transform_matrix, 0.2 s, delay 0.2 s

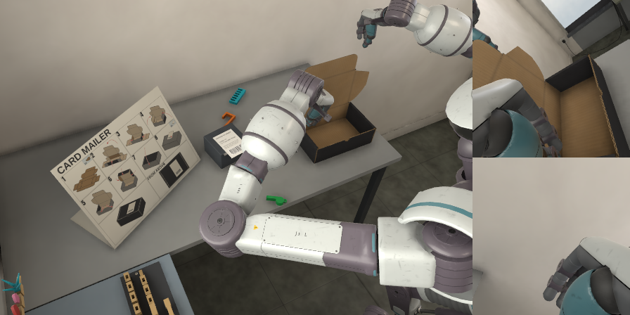R 708 -552 211, 13 -11 -99, 76 -63 17, 24, tips 22 36 153, 30 80 154, 5 81 154. L 621 -105 144, 21 0 -98, 1 100 0, 0, tips 21 -52 153, 30 -66 155, 6 -63 154. Base. Camera 126 790 1081, 45 -48 -75, -73 -68 0
right matrix: 0.640 0.758 0.130 0.708 0.769 -0.630 -0.112 -0.552 -0.003 0.172 -0.985 0.211; gripper: 0.024; thumb: 0.022 0.036 0.153; index: 0.030 0.080 0.154; middle: 0.005 0.081 0.154
left matrix: -0.977 0.013 0.213 0.621 0.014 1.000 0.001 -0.105 -0.213 0.004 -0.977 0.144; gripper: 0.000; thumb: 0.021 -0.052 0.153; index: 0.030 -0.066 0.155; middle: 0.006 -0.063 0.154
base: 0.000 0.000 0.000

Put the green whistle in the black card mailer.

right matrix: 0.639 0.758 0.132 0.708 0.769 -0.629 -0.113 -0.550 -0.003 0.174 -0.985 0.212; thumb: 0.021 0.035 0.153
left matrix: -0.979 -0.051 0.195 0.614 -0.049 0.999 0.010 -0.078 -0.196 0.001 -0.981 0.143; thumb: 0.021 -0.048 0.152; index: 0.030 -0.070 0.154; middle: 0.006 -0.068 0.154
